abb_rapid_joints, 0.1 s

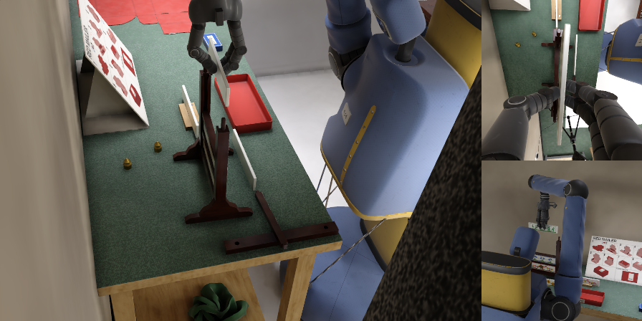R joints 162 0 -126 84 -74 78 -19, 596 111 377, -7 1 -100, -100 2 7, 2, tips 0 -13 176, 15 11 178, -15 11 177. Torso joints 319. Base. Camera 830 1099 1010, -22 -71 -67, -97 24 6
MoveAbsJ [161.5,-0.4,-125.7,84.0,-73.8,78.2,-18.7], vmax, fine, tool0;
g_MoveTo 1.7;
Set_thumb [0.0,-12.9,175.8];
Set_index [15.2,11.2,177.9];
Set_middle [-15.2,11.4,177.5];
Set_torso [319.1];
Set_base [0.0,0.0,0.0];

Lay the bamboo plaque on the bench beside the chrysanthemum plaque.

MoveAbsJ [160.2,3.3,-120.3,88.6,-74.2,74.3,-14.3], vmax, fine, tool0;
g_MoveTo 0.0;
Set_thumb [0.0,11.9,162.8];
Set_index [15.2,-8.7,168.9];
Set_middle [-15.2,-7.7,168.3];
Set_base [0.0,0.1,0.0];
